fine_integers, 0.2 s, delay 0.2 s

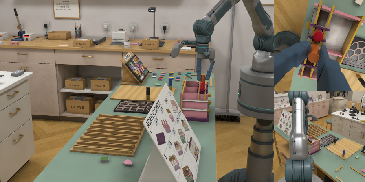R 332 540 1050, 1 1 -100, 99 14 1, 20. Base. Camera 72 2250 1522, 31 -90 -30, -95 -33 -1
33151,54018,105017,20650,23659,143,2018,0,0,0

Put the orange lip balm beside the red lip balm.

33119,53953,104006,20654,23662,139,1549,-6,-6,-1
